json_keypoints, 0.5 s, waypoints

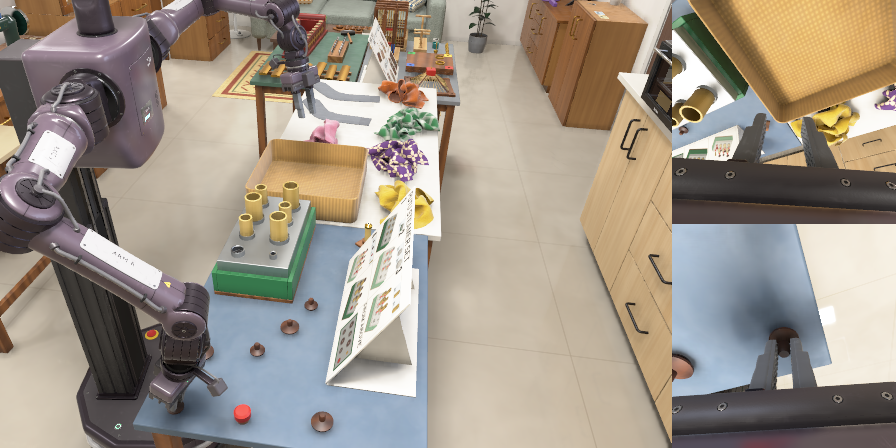R 248 -489 32, -23 11 -97, -41 -91 -1, 13. L 483 306 307, 20 -17 -96, 66 76 0, 36. Base. Camera 537 -1143 937, 2 81 -58, 100 -1 3
{"right": {"points": [276.3, -502.5, 148.2, 255.1, -474.3, 32.3, 241.8, -504.2, 32.1]}, "left": {"points": [459.0, 326.4, 422.4, 501.3, 327.1, 306.6, 464.5, 284.6, 306.6]}, "base": [0.0, 0.0, 0.000]}

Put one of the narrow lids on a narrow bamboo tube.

{"right": {"points": [278.1, -491.0, 164.1, 256.5, -465.2, 48.1, 245.0, -490.2, 47.9]}, "left": {"points": [459.4, 326.3, 422.6, 501.0, 327.6, 306.5, 464.3, 285.1, 306.5]}}
